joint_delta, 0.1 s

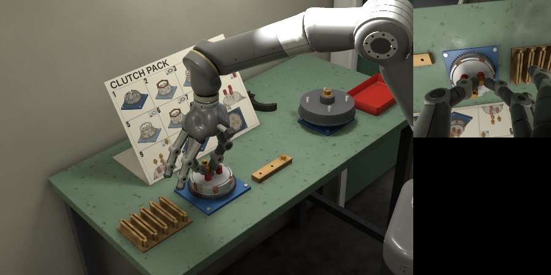R joints -35 24 -32 94 -4 76 -83, 610 119 100, 4 6 -100, 50 86 7, 7, tips 0 -18 175, 30 94 176, 0 13 177, -30 94 176. Torso joints 622. Base. Camera 56 1055 897, 42 -72 -55, -88 -46 -7

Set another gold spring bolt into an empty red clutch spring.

R495502494501504496527493t500507497i500500500m500490496r500500500 B500500500
